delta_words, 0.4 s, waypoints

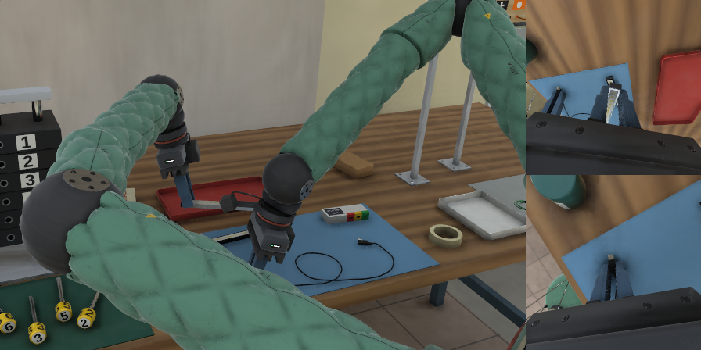R 16 677 987, -26 97 -4, -18 0 98, 10. L -114 591 1125, 26 97 0, 0 0 100, 17. Camera 693, 2 43 90, 100 -6 0

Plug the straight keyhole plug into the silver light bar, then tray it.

R right 6 up 57 away 14 cw 2 close 10 L right 0 close 17
